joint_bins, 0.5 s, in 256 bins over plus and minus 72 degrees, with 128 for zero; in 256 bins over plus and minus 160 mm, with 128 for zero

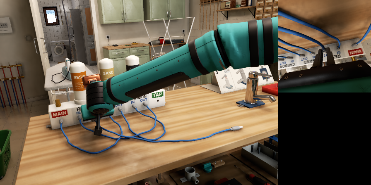R joints -59 14 99 -56 40 79, 592 657 55, 75 21 -63, -27 96 0, 13. Base. Camera -196 543 398, 95 -8 -30, -10 -99 -6

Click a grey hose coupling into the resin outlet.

131 132 124 129 126 125 1 128 128 128
